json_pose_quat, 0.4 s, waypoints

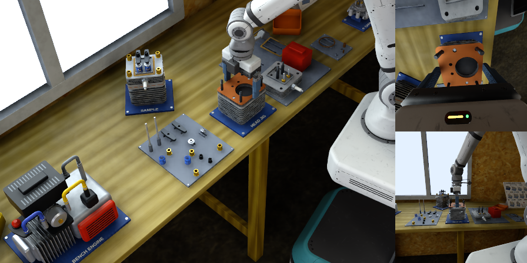R 472 162 109, 0 0 -100, -98 20 0, 103. Base. Camera -150 1203 1247, 41 -53 -74, -83 -56 -6
{"arm": {"position": [0.472, 0.162, 0.109], "rotation": [0.001, -0.632, 0.775, 0.001], "gripper": 0.103}, "base": [0.000, 0.000, 0.000]}

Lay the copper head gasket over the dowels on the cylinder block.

{"arm": {"position": [0.472, 0.162, 0.100], "gripper": 0.098}}
